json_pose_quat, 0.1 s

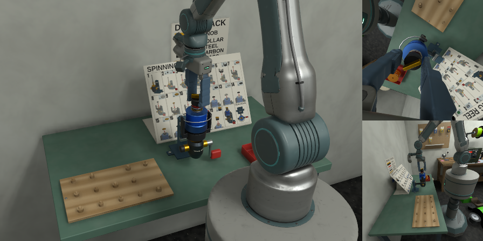R 438 181 270, 1 0 -100, 83 55 1, 46. Base. Camera -631 266 836, 85 -4 -52, -3 -100 2
{"arm": {"position": [0.438, 0.181, 0.270], "rotation": [0.004, 0.474, 0.881, 0.001], "gripper": 0.046}, "base": [0.000, 0.000, 0.000]}

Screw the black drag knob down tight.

{"arm": {"position": [0.429, 0.188, 0.270], "rotation": [0.003, 0.230, 0.973, 0.002]}}
